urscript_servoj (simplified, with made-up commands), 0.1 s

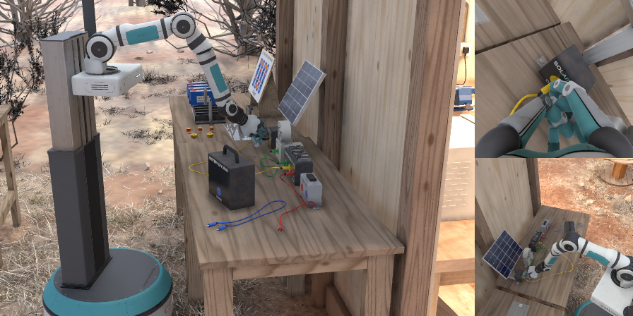R joints -14 70 89 145 33 -61, 727 243 50, 62 47 -63, 47 -86 -18, 28, tips 0 32 91, 5 -5 146, -5 5 145, -16 22 108, 18 6 106. Torso joints 872. Base. Camera 1047 -2422 897, -16 93 -33, 99 16 -1
servoj([-0.2378, 1.2181, 1.5599, 2.5234, 0.5703, -1.0674])
rq_move(210)
set_thumb([0.000, 0.032, 0.091])
set_index([0.005, -0.005, 0.146])
set_middle([-0.005, 0.005, 0.145])
set_ring([-0.016, 0.022, 0.108])
set_little([0.018, 0.006, 0.106])
set_torso([0.872])
set_base([0.000, 0.000, 0.0000])

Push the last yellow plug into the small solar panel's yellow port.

servoj([-0.2334, 1.1998, 1.5785, 2.5150, 0.5697, -1.0632])
rq_move(212)
set_thumb([0.000, 0.028, 0.101])
set_index([-0.003, -0.002, 0.143])
set_middle([-0.009, -0.003, 0.140])
set_little([0.023, 0.008, 0.091])
set_base([0.000, 0.000, 0.0002])
